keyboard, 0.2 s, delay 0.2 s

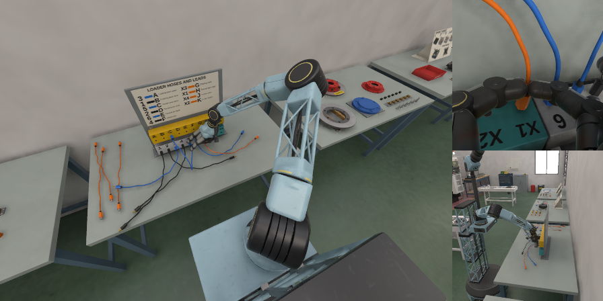R -147 857 747, -36 93 2, -83 -31 -45, 0, tips 0 -13 159, 30 94 177, 0 10 160, -30 95 177. Base. Camera 914, 0 78 62, 100 0 0

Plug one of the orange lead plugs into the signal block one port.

> a1 r1 w2
